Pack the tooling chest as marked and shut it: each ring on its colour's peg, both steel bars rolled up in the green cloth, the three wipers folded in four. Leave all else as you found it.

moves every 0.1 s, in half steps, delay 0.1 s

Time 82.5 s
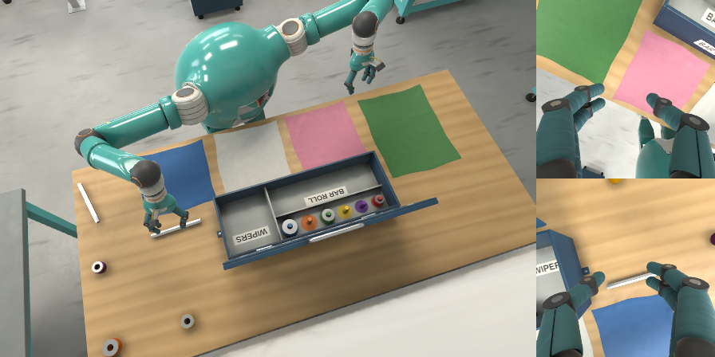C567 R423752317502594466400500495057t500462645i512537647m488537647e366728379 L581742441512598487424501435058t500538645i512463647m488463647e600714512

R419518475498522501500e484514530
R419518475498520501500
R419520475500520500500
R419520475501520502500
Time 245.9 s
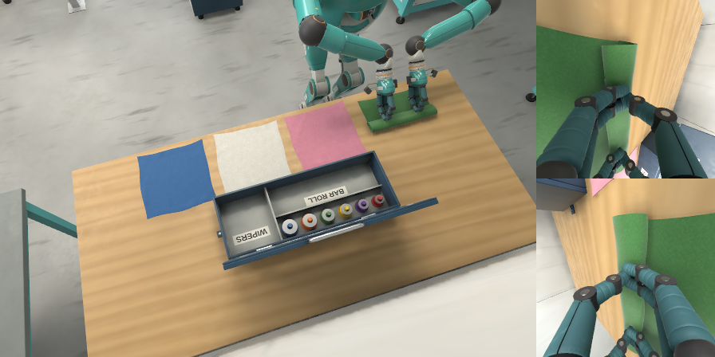C567 R620784437520569431480572566000t500498644i512503646m488505646e540713473 L652787447520569431519428433000t500502645i512497646m488497646e704729522

Rt500505498i500495498m500496499
Rt500509496i500492497m500493497
Rt500510496i500491496
Rt500509496
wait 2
Rt500500499i500498499m500499499
Rt500497501i500501500m500501501
Rt500497500m500501500
R500498500t500501500i500498499m500499500 L500498500
R500492500497500499500t500505498i500495498m500497498 L500490500497500499500e498486501
R500482500493500497500t500509496i500492496m500494497 L499482498493500497500e498484501
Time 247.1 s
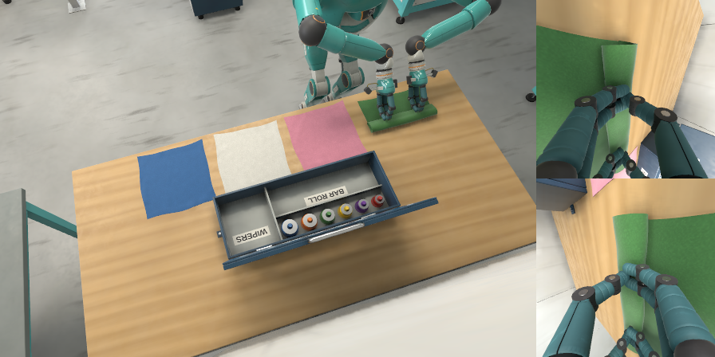C567 R620784437520569431480572566000t500497644i512504646m488506646e540713473 L652787447520569431519428434000t500502645i512497646m488497646e704729522

R504480488488500496500t500510496i500491496m500493497 L503478486488500496500
R507482474485500495500t500509496 L507482474485500495500
R511490462482500495500t500505497i500494497m500495498 L512490463482500495500t500501500i500501500m500500501
R513496458482500495500t500498500i500499500m500499500 L511496459482500495500t500503500i500499500m500498501
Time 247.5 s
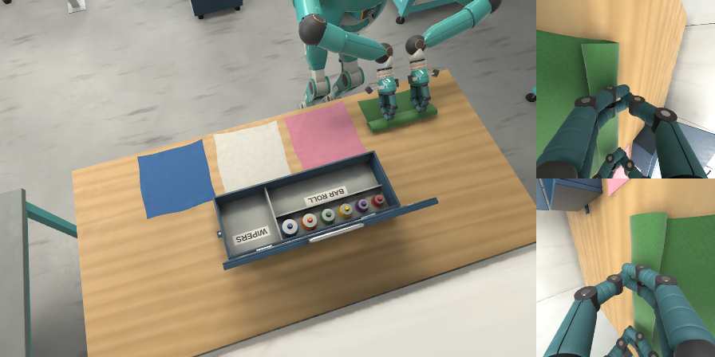C567 R621779432522560423483580558000t500499644i512503646m488505646e540713473 L653782442522560423517420442000t500502645i512497646m488496646e703728521

R512500456482500495500t500497500i500501500m500501500 L512498456482500495500i500499500
R512498456482500495500i500500499e514518496 L512500456482500495500
R513502458482500495500e517516496 L513502458482500495500t500499499i500501499m500500499e492516491
R512502461482500495500i500499500m500499500 L511504459482500495500t500498499m500501499e493514493
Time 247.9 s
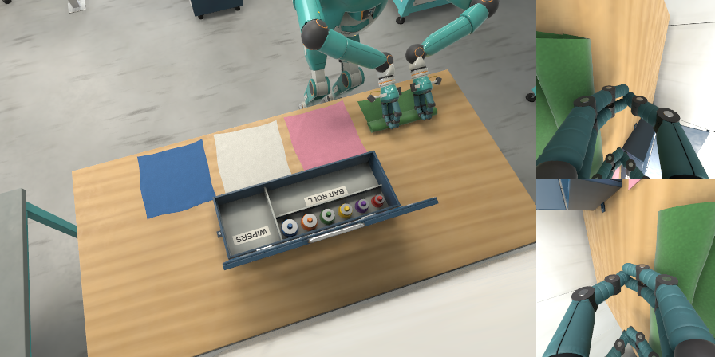C567 R624779422524549416486587547000t500497644i512504646m488506646e543717472 L656782432524549416513413453000t500505645i512496646m488495646e702732520

R508510473488500496500i500499500 L506508472486500497500i500502499
R502518489 L502520489
R499520498 L502520499
R499514503t500503499i500497499m500499499 L499514503t500495499i500504499m500502499
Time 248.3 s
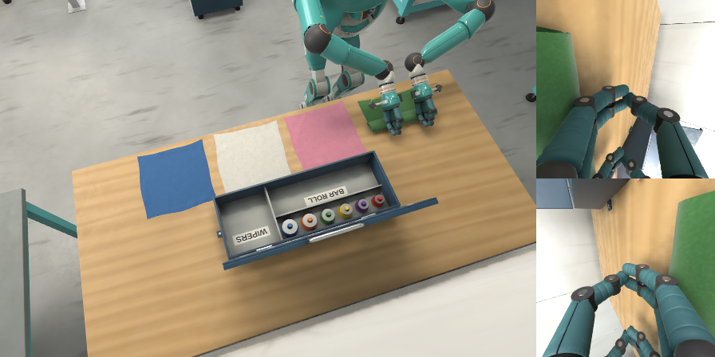C567 R625782419525544414488590542000t500496644i512504646m488505646e545721471 L657785429525544414512410458000t500504644i512496646m488496646e701736519

R498510511t500507498i500494498m500496498 L498508511t500491497i500507498m500505498
R494506520t500509496i500492497m500494497 L494504520t500489495i500508496m500507497
R492504527t500509496 L493502526i500508496
R493504529 L492502527t500490495
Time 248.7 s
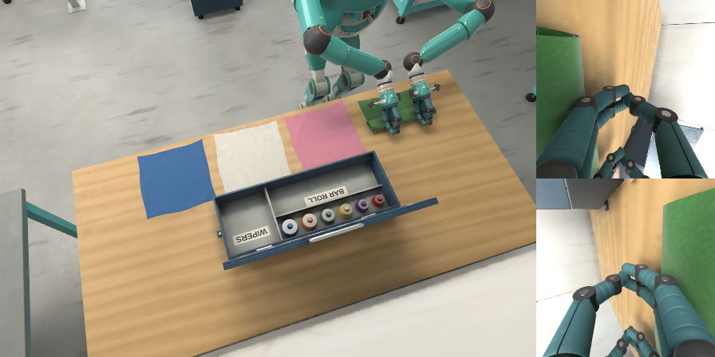C567 R624783421525544414488590542000t500498644i512503646m488503645e544721471 L656785431525544414512410458000t500502645i512497646m488497646e701736519

R492504527t500509496i500492496 L492502527
R492504527e497494502 L493502526e505494504
R493504529e501494502 L494502528e505494504
R493504529e500496500 L493502529e504498502
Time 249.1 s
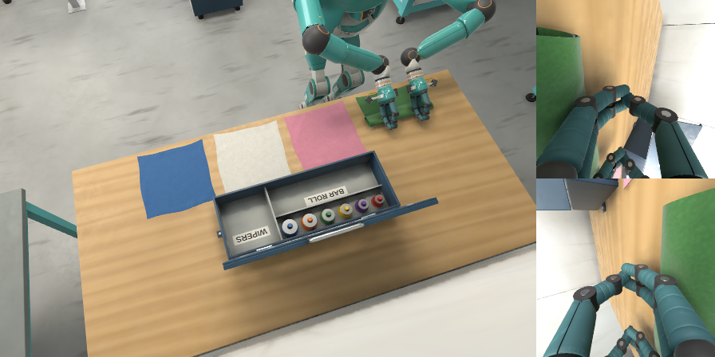C567 R623783428525544414488590542000t500498644i512502646m488503645e543720471 L654785438525544414512410458000t500502644i512497646m488497646e703736520

R492504527501500502500 L492504527503500501500e504498502
R490504528507500503500 L493504526506500501500
R492504527512500504500 L493504526511500502500
R492504524516500506500 L494502523518500505500
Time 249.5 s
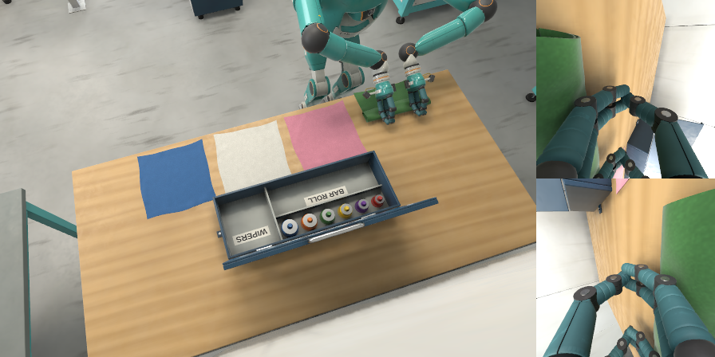C567 R621783433524549416487587547000t500498644i512502646m488504645e542719472 L653786443524548416514412454000t500502644i512497646m488497646e703735521

R493504522519500507500 L494502520520500506500
R493502522520500506500 L494502520520500506500
R495502522520500506500 L493502522519500504500
R495502522519500504500e494478506 L493502522519500504500
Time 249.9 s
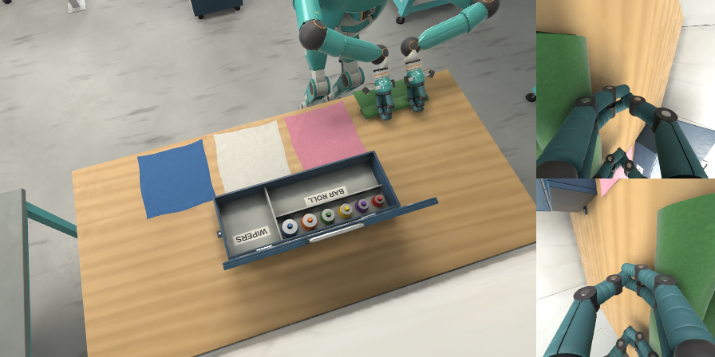C567 R619784439522561424483579559000t500499644i512502646m488504646e540716473 L651787448522561424517421441000t500502644i512497646m488497646e704732521

R494502520517500503500e496484505 L494502520518500505500
R493500522513500506500e495488503 L494502520515500505500
R493502519509500503500 L494502520
R497502514 L497500514503500501500
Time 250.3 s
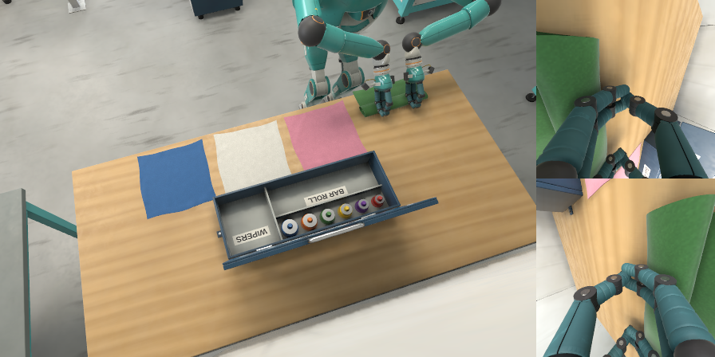C567 R618785443520569431481572566000t500499644i512502646m488504646e539713473 L650787453520569431519428434000t500502644i512497646m488497646e704730522

R498502508 L500502507
L499502503
hold
hold
